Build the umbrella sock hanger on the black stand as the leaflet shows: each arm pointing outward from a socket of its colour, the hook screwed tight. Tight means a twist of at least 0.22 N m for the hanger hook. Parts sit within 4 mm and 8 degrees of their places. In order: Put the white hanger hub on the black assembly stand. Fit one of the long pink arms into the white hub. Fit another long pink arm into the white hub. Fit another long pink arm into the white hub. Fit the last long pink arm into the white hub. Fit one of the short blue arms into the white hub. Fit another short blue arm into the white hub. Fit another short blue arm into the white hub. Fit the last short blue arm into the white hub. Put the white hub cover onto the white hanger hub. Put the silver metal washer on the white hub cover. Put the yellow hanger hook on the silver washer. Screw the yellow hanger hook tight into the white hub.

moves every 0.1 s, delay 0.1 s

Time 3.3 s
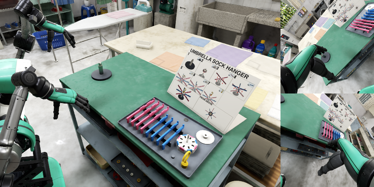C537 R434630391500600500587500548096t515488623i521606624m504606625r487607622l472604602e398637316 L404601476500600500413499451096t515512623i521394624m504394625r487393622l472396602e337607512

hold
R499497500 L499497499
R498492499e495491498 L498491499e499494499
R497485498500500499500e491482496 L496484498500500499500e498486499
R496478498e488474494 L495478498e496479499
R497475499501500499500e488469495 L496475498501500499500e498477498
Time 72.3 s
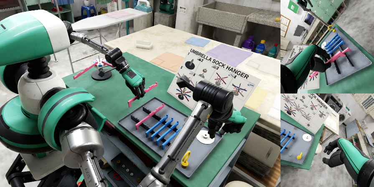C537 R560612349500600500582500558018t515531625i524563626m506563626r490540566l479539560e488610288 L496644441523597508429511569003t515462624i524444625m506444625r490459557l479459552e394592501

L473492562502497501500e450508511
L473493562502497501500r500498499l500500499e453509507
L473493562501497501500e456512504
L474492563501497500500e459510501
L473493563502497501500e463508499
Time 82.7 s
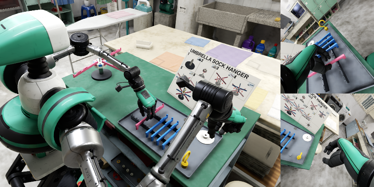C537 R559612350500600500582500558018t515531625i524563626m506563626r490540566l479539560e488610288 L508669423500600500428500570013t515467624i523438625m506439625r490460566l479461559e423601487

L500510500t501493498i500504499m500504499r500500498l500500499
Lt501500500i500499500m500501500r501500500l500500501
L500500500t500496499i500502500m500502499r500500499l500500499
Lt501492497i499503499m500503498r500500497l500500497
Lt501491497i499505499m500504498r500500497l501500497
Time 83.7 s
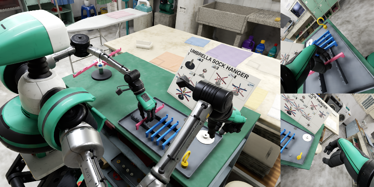C537 R559612350500600500582500558018t515531625i524563626m506563626r490540566l479539560e488610288 L508672423500600500428500569008t515464624i523441625m506441625r490460565l478461558e424602487

Lt500502500i501504500m500503500r500500501l500500501
Lt500502501i500499501m500499501
Lt500495499i500502500m500502500r500500501l500500501
Lt501486496i499504498m500505498r500500497l501500497
Li499506497m500506497l501499497
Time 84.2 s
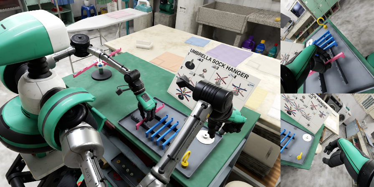C537 R559612350500600500582500558018t515531625i524563626m506563626r490540566l479539560e488610288 L508672423500600500428500569004t515462623i523443625m506443625r490460563l479461557e424602487

Lt501487496i499507498m499507497r500500497
Li499507498m499507497r500500497l501499498
Ll500500498
L500499500r500500497l500500498
L499494500r500499497l500500498
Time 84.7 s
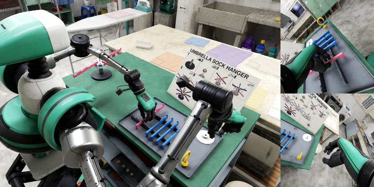C537 R559612350500600500582500558018t515531625i524563626m506563626r490540566l479539560e488610288 L508672423500600500428500569003t515462624i524444625m506444625r490460560l479460554e424602487

L499485500
L500473500r500499498l500499498
L500462500
L497455503500499500500e492478503
L493452508500497500500r499499499l500499499e486474506
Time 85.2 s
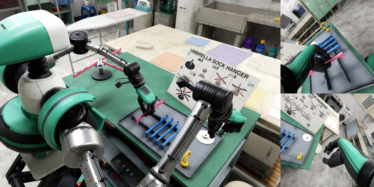C537 R560612350500600500582500558018t515531625i524563626m506563626r490540566l479539560e488610288 L508658424500600500427500569003t515462624i524444625m506443625r490459557l478459552e421596488

L486457519500493500500e476474512
L477467532500488500500e463477519
L469479544501483500500
L465487551501480500500
L463493553501480500500e442488519
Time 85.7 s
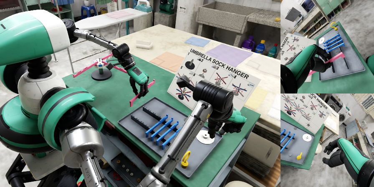C537 R559612350500600500582500558018t515531625i524563626m506563626r490540566l479539560e488609288 L495642441501600501414501551003t515462624i524444625m506444625r490458556l478458551e402585496

L463494553501480500500
L463494553501479500500
L463493553501479500500
L462494554501479501500e444504503
L462494554502479501500e447505499
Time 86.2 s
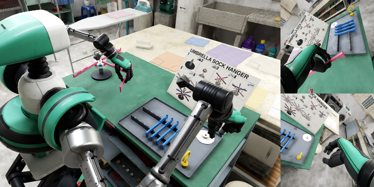C537 R559612350500600500582500558018t515531625i524563626m506563626r490540566l479539560e488610288 L476639467501600502401501517003t515462624i524444625m506444625r490458556l478458551e372585501

L463494554502479501500e450508496
L463494554501479501500e452513494
L463494554501479501500e456515492
L463494554501479501500
L463494554502479501500
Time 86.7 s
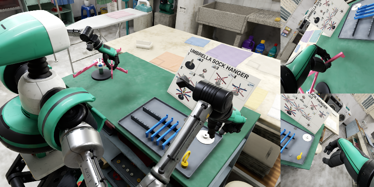C537 R559612350500600500582500558018t515531625i524563626m506563626r490540566l479539560e488610288 L457636494500600504402501480003t515462624i524444625m506444625r490458556l478458551e348591497

L463494554502479501500
L463493554501479501500
L463493555501479501500
L463494555501479501500
L463494555501479502500
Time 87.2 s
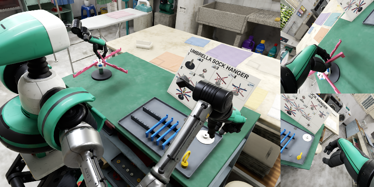C537 R559612350500600500582500558018t515531625i524563626m506563626r490540566l479539560e488610288 L438632521498600505416501447003t515462624i524444625m506444625r490458556l478458551e335600492

L462494555501479502500
L462494555501479502500
L464498552501480501500
L467505549501481501500
L474514539501485502500
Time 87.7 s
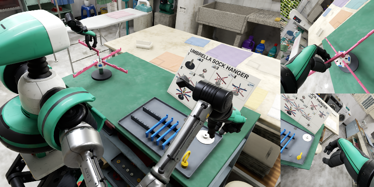C537 R559612350500600500582500558018t515531625i524563626m506563626r490540566l479539560e488610288 L420631547495600504439500421003t515462624i524444625m506444625r490458556l478458551e332602489

L483525526501490502500
L491529514501495501500
L496526506
L499518501
hold
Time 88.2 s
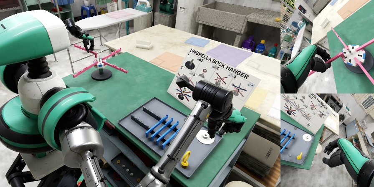C537 R559612350500600500582500558018t515531625i524563626m506563626r490540566l479539560e488610288 L415643554493600504447500415003t515462624i524444625m506444625r490458556l478458551e331604489

hold
hold
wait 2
L500501501t502487495r500499499
L501503501
L501504500
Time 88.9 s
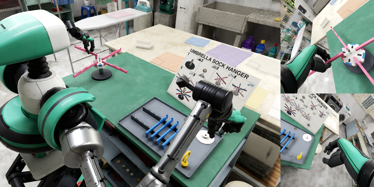C537 R559612350500600500582500558018t515531625i524563626m506563626r490540566l479539560e488610288 L415644554493600504447500415003t515462624i524444625m506444625r490457556l478458551e331605489

L500504500
L500503500
L500503500501500500500
L500502499502500500500
L500502498504501500500
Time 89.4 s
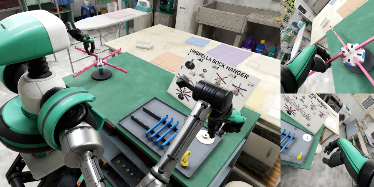C537 R559612350500600500582500558018t515531625i524563626m506563626r490540566l479539560e488610288 L415646554493600506447501416003t516462624i524444625m506444625r490457556l478458551e331605489

L500503498504501498500
L499504498504501497500
L499503499
hold
hold
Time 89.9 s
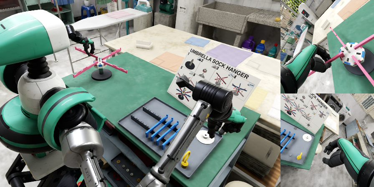C537 R559612350500600500582500558018t515531625i524563626m506563626r490540566l479539560e488610288 L415647554496599511446507416003t516462624i524444625m506444625r490457556l478458551e328606487

L500501500499500500500
L499502500
L499502500499501500500
L499503500499501500500
L499506500499500500500
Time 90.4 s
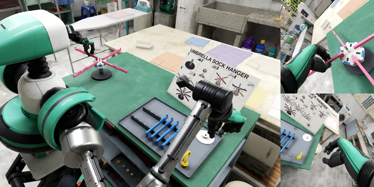C537 R559612350500600500582500558018t515531625i524563626m506563626r490540566l479539560e488610288 L415648554496599510445506417003t516462624i524444625m506444625r490457556l478458551e328606487

L499509500
L500510500
L500510500
L500506500
hold
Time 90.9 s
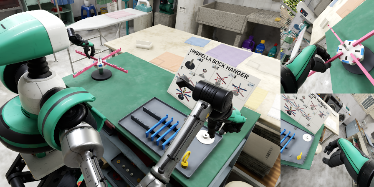C537 R559612350500600500582500558018t515531625i524563626m506563626r490540566l479539560e488610288 L414653554496600509445505417003t516462624i524444625m506444625r490457556l478458551e328607487

hold
L501500500t501490497i499505498m500505498
Lt500497499i500502499m500502499
Lt500501500i500499500m500499500
Lt500501500
Lt500501500i500498500m500498500
Lt500502500i500497500m500497500
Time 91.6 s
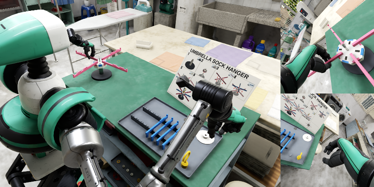C537 R559612350500600500582500558018t515531625i524563626m506563626r490540566l479539560e488610288 L414653554496600509445505417007t515464624i524442625m506442625r490457556l478458551e328607487

Lt501504500i500496500m500496500
Lr500500501
Lt500503500i500497500m500498500r500501502l500500503
Lr500502506l501502505
Lt499501500m500499500r500501504l501503505
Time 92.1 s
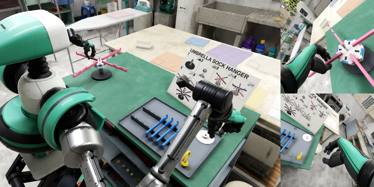C537 R559612350500600500582500558018t515531625i524563626m506563626r490540566l479539560e488610288 L415653554496600509445505417016t515468624i524437625m506438625r490459558l478459553e328607487

Lr500501506l501502505
L499498500t500501500r500501505l500500503
L499490500l500500502
L500479499r500500502l500500502
L502466497500501500500r500500501
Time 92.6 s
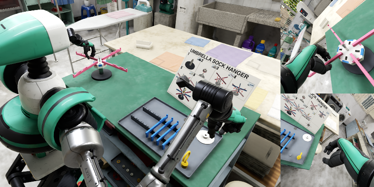C537 R559612350500600500582500558018t515531625i524563626m506563626r490540566l479539560e488610288 L414650554496600509445505417017t515469624i524437625m506437625r490460565l478461558e328606487

L506459491500503500500
L515464478500508500500
L525475465500513499500
L533490455500516499500
L536501450499518499500
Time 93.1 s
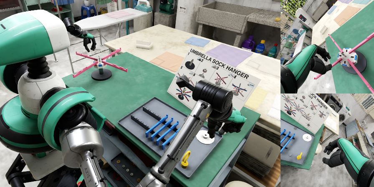C537 R559612350500600500582500558018t515531625i524563626m506563626r490540566l479539560e488610288 L424634541499599510433507426017t515469624i524437625m506437625r490460566l478461560e330604488

L538506447499519499500
L537507447499519499500
L538508447499519499500
Re500500501 L538508447499519499500e517490511
L538508447499519498500e521489513
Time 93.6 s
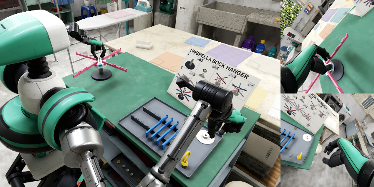C537 R559612350500600500582500558018t515531625i524563626m506563626r490540566l479539560e488610288 L442638517503600509414507449017t515469624i524437625m506437625r490460566l478461560e336602492

L538506448500519498500e525487513
Re499499500 L537508448499519499500e530488514
L538507448499519499500e535487514
L538508448499519499500e540487513
L538507448499519498500
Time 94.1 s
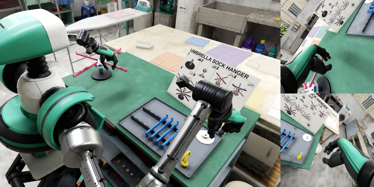C537 R559612350500600500582501558018t515531625i524563626m506563626r490540566l479539560e488610288 L461642490507600506402508480017t515469624i524437625m506437625r490460566l478461560e352595499

L538506448499519498500
L538507447498519499500
L539507447498518499500e554492505
L539507448499518499500e555495500
L539507449499519498500e555498496
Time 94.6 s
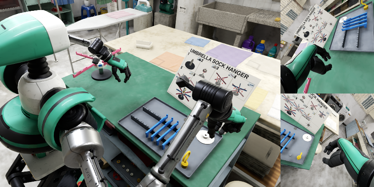C537 R559612350500600500582500558018t515531625i524563626m506563626r490540566l479539560e488610288 L481645464509600502401509513017t515469624i524437625m506437625r490460566l478461560e378591503

L538507448499519498500e555500492
L538507448498519499500e555502488
L539507448498519499500
L540507448498519499500
L539508449499518499500
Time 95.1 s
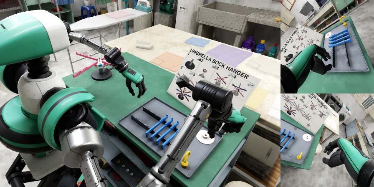C537 R559612350500600500582500558018t515531625i524563626m506563626r490540566l479539560e488610288 L500649437510599496411510545017t515469624i524437625m506437625r490460566l478461560e407593496

L538509450499518499500e551518471
L535512453499517499500e545519469
L528520463499513499500
L520526475499509499500
L511527488499505499500
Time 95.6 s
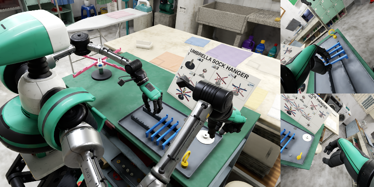C537 R560612349500600500582500558018t515531625i524563626m506563626r490540566l479539560e488610288 L517656414508599492427511567017t515469624i524437625m506437625r490460566l478461560e428604482

L505522497
L501513501
hold
hold
hold
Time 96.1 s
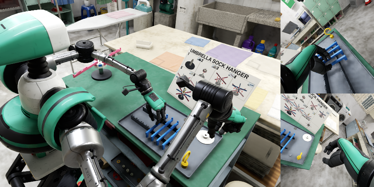C537 R559612350500600500582500558018t515531625i524563626m506563626r490540566l479539560e488610288 L519664412509599491429512569017t515469624i524437625m506437625r490460566l478461560e430608481

hold
L500508500500499500500
L500517500500498500500t500496499i499502500m500502499r500500499l501500499
L500520500t500499500i500501500m500502500r500500501l501500500
L500516500t500498500i500501500m500501500r500499500e501504499
L500510500t501493498i500503499m500503499r500499498l500500498
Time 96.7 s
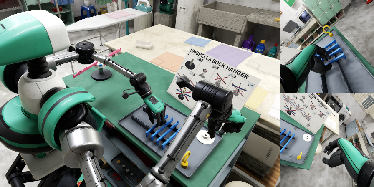C537 R559612350500600500582500558018t515531625i524563626m506563626r490540566l479539560e488610288 L519671412509599491428512568014t515468624i524438625m506439625r490460566l479461559e430610481

Lt500501500i499500500m501500500r500499500l500501500
Lt500496499i499502499m500502499r500500499l500500499
Lt500493498i499504499m500504499r500500497l500500498
Lt501488496i500506498m499506498r500500497l501500497
Lt501491497r500500497l501500497
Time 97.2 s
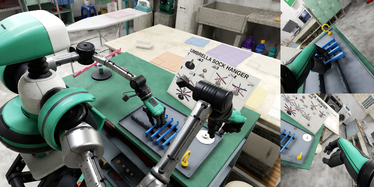C537 R559612350500600500582500558018t515531625i524563626m506563626r490540566l479539560e488610288 L519672412509599492428512568005t516461622i523442624m506442624r490459563l479461557e430610481

Lt500496499i500502500m500503499r500500497l501499498
Lt501493498i499503499m500504498l500500498
Li499504499m500505498r500500497l500500498
Lt501491497i499505499l500500498
Lr500499497l500499498
Lm500506498
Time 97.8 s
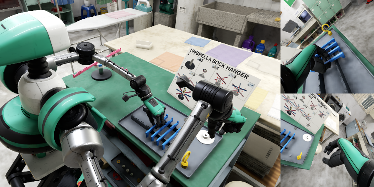C537 R559612350500600500582500558018t515531625i524563626m506563626r490540566l479539560e488610288 L519672412509599492428512568004t516461622i523443624m506442624r490460559l479460553e430610481

Lt501491497i500505498l500499499
L499494500t501490497r499499499l500499499
L499485500m499506498
L500472500
L500461500
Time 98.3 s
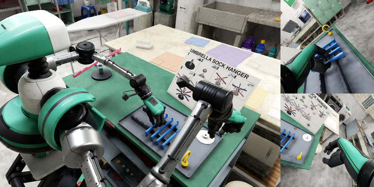C537 R560612350500600500582500558018t515531625i524563626m506563626r490540566l479539560e488610288 L519668412509599491428512568004t516462623i524443624m506443624r490458557l478459551e430608481

L497454503500499500500e494476505
L493453510500498500500e491474508
L486458522501496500500e481476516
L478469536501493500500e469482525
L472479548501491500500e459485530
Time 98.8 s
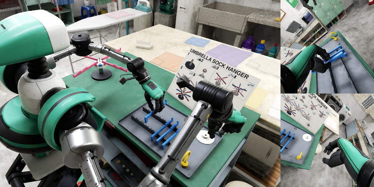C537 R560612349500600500582500558018t515531625i524563626m506563626r490540566l479539560e488610288 L515647418510599493425512565004t516462623i524443624m506443625r490458557l478459551e422597488

L468489555501490501500e452491531
L466493557501490501500e449494528
L466494557501490501500e448497524
L466495556501490501500e446498520
L466495557501489501500
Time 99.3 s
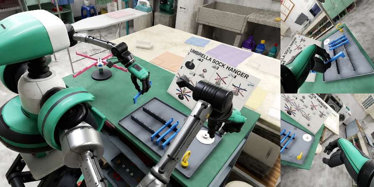C537 R559612350500600500582500558018t515531625i524563626m506563626r490540566l479539560e488610288 L499641445511599496415511551004t516462623i524443624m506443624r490458557l478459551e396594501

L466494557501489501500
L466495557501490501500
L466495557502490501500e452504503
L466495557502490501500e452504500
L466494557501489501500e456504497
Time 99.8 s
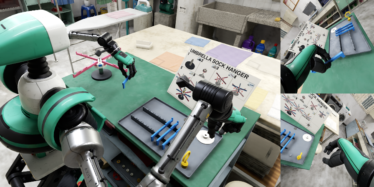C537 R559612350500600500582500558018t515531625i524563626m506563626r490540566l479539560e488609288 L482638474511599500407510535004t516462623i524443624m506443624r490458557l478459551e370596503

L466495557501489501500e459506495
L467494557501490501500e462503493
L467494557501490501500e467503492
L467494556501490501500e472505492
L467494556501489502500
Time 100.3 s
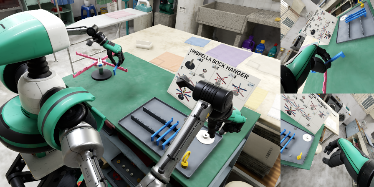C537 R559612350500600500582500558018t515531625i524563626m506563626r490540566l479539560e488609288 L464635503510599503402509517004t516462623i524443624m506443624r490458557l478459551e351598500

L467494556501489502500
L467494556502489501500
L467494556502490501500t501489496i499506498m500506497r500499499l500499499
L467493556501490501500
L467493556501490501500
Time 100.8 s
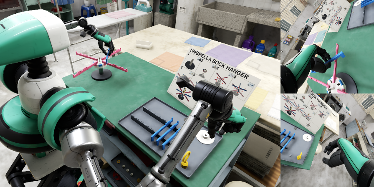C537 R559612350500600500582500558018t515531625i524563626m506563626r490540566l479539560e488609288 L447632531507599507400507499004t516462623i524443624m506443624r490458556l478458551e343601497

L467494556501489501500
L468498554501490501500
L471504550501491501500e502498501
L477514540501492501500e501499501
L485523526
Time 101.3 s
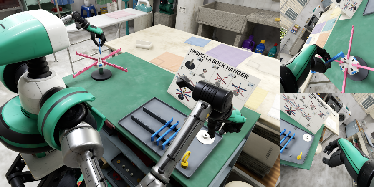C537 R559612350500600500582500558018t515531625i524563626m506563626r490540566l479539560e488609288 L431632558505600508402506482004t516462623i524443624m506443624r490457556l478458551e344601497

L493529513501497501500
L498525505
L500518501
L500508500
hold
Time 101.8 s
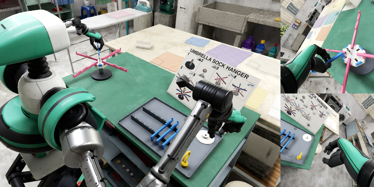C537 R559612350500600500582500558018t515531625i524563626m506563626r490540566l479539560e488610288 L428643564503599510403505478004t516462623i524443624m506443624r490457556l478458550e343603497

hold
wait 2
L500503500
L500505500
L500506500
L500505500
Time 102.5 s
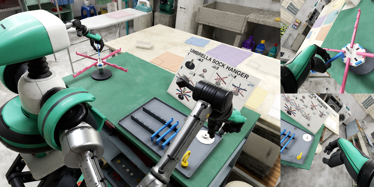C537 R559612350500600500582500558018t515531625i524563626m506563626r490540566l479539560e488610288 L428645564503599510403505478004t516462623i524443624m506443624r490457556l478458550e343603497

L500504500
L500503500
L500502500501501499500
L500503499500501498500
L500504499499501497500
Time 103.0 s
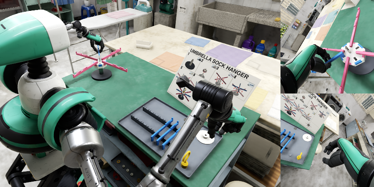C537 R559612350500600500582500558018t515531625i524563626m506563626r490540566l479539560e488610288 L428647564505599510402507479004t516462623i524443624m506443624r490457556l478458550e343604496

L500505500498501497500
hold
L500501500
hold
hold
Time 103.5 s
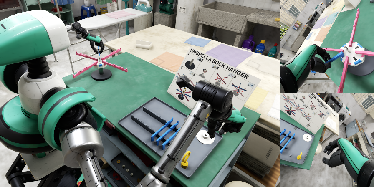C537 R559612350500600500582500558018t515531625i524563626m506563626r490540566l479539560e488610288 L428648564507599508402509480004t516462623i524443624m506443624r490457556l478458550e343604496

L500501500
L500502501499500501500
L500502501
L500502501499500501500
L500505501
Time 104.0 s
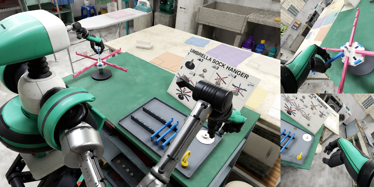C537 R559612350500600500582500558018t515531625i524563626m506563626r490540566l479539560e488610288 L428649564506600507402507480004t516462623i524443624m506443624r490457556l478458550e343604497

L500508500
L500510500
L500510500
L500506500
L500502500
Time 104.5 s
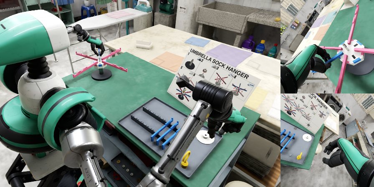C537 R559612350500600500582500558018t515531625i524563626m506563626r490540566l479539560e488610288 L428653564506600507402507480003t516462623i524443624m506443624r490457556l478458550e344605497

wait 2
Lt501491497i499505499m500505498
Lt501497499i499502499m500502499
Lt500501500i500499500m500499500
Lt500501500
Lt500501500i500498500m500498500
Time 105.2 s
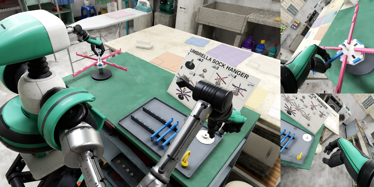C537 R559612350500600500582500558018t515531625i524563626m506563626r490540566l479539560e488610288 L428654564506600507402507480006t515463623i523442624m507442625r490457556l478458550e344605497

Lt500502500i500498500m500498500
Li500498500m500498500
Lm500498500
Lt500502500i500498500m500497500r500501502l500501501
Lt500503501i500498501r500502506l501502505
L500498500t500503501i500498501r500501505l501502507
